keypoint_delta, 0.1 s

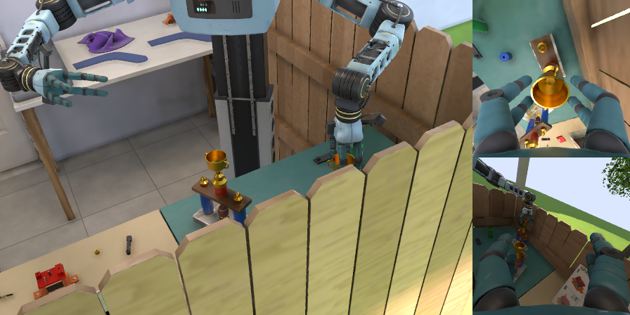R -401 537 965, 93 7 -37, -32 -35 -88, 112, tips 19 -66 131, 19 66 131, -19 66 131, -19 -66 131. L 216 763 921, 0 100 0, 8 0 -100, 56, tips 19 36 131, 19 -36 131, -19 -36 131, -19 36 131. Base. Camera 1035, -5 62 78, 100 8 0

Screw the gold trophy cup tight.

R500500500500500500500500500 L499507500505500501497500500t500500500i500500500m500500500r500501500 B500500500
